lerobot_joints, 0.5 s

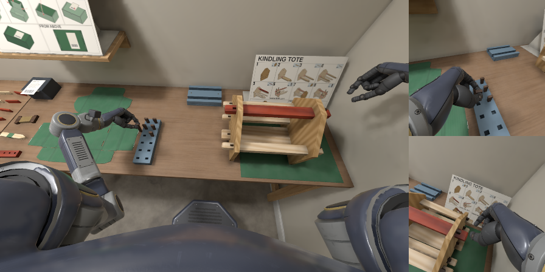R joints 74 67 -39 83 77 -97 1, 469 -441 1198, 0 34 -94, 100 -1 0, 7, tips 15 31 125, 15 62 125, 6 44 74, -10 40 66, -21 39 59. L joints 70 23 -33 89 60 -89 -14, 454 330 982, 1 -59 -81, -100 -1 0, 0, tips 15 -39 124, 16 -57 125, 7 -44 63, -10 -42 56, -22 -41 51. Torso joints 690. Base. Head 4 60. Camera 100 4 1534, 50 3 -87, 6 -100 0
{"right_j1.pos": 74.3, "right_j2.pos": 67.3, "right_j3.pos": -39.2, "right_j4.pos": 82.9, "right_j5.pos": 77.4, "right_j6.pos": -97.1, "right_j7.pos": 1.2, "right_grip.pos": 7, "right_thumb_x.pos": 15.0, "right_thumb_y.pos": 31.4, "right_thumb_z.pos": 124.8, "right_index_x.pos": 15.4, "right_index_y.pos": 62.3, "right_index_z.pos": 125.4, "right_middle_x.pos": 6.3, "right_middle_y.pos": 43.7, "right_middle_z.pos": 74.2, "right_ring_x.pos": -9.9, "right_ring_y.pos": 40.1, "right_ring_z.pos": 66.1, "right_little_x.pos": -21.4, "right_little_y.pos": 39.0, "right_little_z.pos": 59.5, "left_j1.pos": 70.1, "left_j2.pos": 23.0, "left_j3.pos": -33.4, "left_j4.pos": 89.3, "left_j5.pos": 60.0, "left_j6.pos": -88.7, "left_j7.pos": -13.9, "left_grip.pos": 0, "left_thumb_x.pos": 15.2, "left_thumb_y.pos": -38.6, "left_thumb_z.pos": 123.8, "left_index_x.pos": 16.0, "left_index_y.pos": -56.7, "left_index_z.pos": 125.2, "left_middle_x.pos": 6.9, "left_middle_y.pos": -44.3, "left_middle_z.pos": 63.4, "left_ring_x.pos": -10.3, "left_ring_y.pos": -42.0, "left_ring_z.pos": 56.1, "left_little_x.pos": -21.7, "left_little_y.pos": -41.3, "left_little_z.pos": 51.1, "t1.pos": 689.8, "forward.pos": 0.0, "left.pos": 0.0, "turn_left.pos": 0.0, "pan.pos": 3.5, "tilt.pos": 60.1}

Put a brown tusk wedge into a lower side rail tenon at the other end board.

{"right_j1.pos": 74.3, "right_j2.pos": 67.3, "right_j3.pos": -39.2, "right_j4.pos": 82.9, "right_j5.pos": 77.3, "right_j6.pos": -97.1, "right_j7.pos": 1.2, "right_grip.pos": 7, "right_thumb_x.pos": 15.2, "right_thumb_y.pos": 31.5, "right_thumb_z.pos": 124.8, "right_index_x.pos": 15.3, "right_index_y.pos": 62.9, "right_index_z.pos": 125.5, "right_middle_x.pos": 6.3, "right_middle_y.pos": 43.7, "right_middle_z.pos": 74.2, "right_ring_x.pos": -9.9, "right_ring_y.pos": 39.9, "right_ring_z.pos": 66.0, "right_little_x.pos": -20.7, "right_little_y.pos": 39.0, "right_little_z.pos": 58.9, "left_j1.pos": 66.7, "left_j2.pos": 19.5, "left_j3.pos": -37.8, "left_j4.pos": 104.4, "left_j5.pos": 53.9, "left_j6.pos": -86.5, "left_j7.pos": -2.6, "left_grip.pos": 0, "left_thumb_x.pos": 16.1, "left_thumb_y.pos": -48.5, "left_thumb_z.pos": 120.4, "left_index_x.pos": 17.9, "left_index_y.pos": -47.2, "left_index_z.pos": 121.2, "left_middle_x.pos": 6.8, "left_middle_y.pos": -44.2, "left_middle_z.pos": 63.2, "left_ring_x.pos": -10.5, "left_ring_y.pos": -42.2, "left_ring_z.pos": 55.7, "left_little_x.pos": -21.2, "left_little_y.pos": -41.3, "left_little_z.pos": 51.1, "t1.pos": 690.0, "forward.pos": 0.0, "left.pos": -0.1, "turn_left.pos": 0.0, "pan.pos": 3.3, "tilt.pos": 60.0}
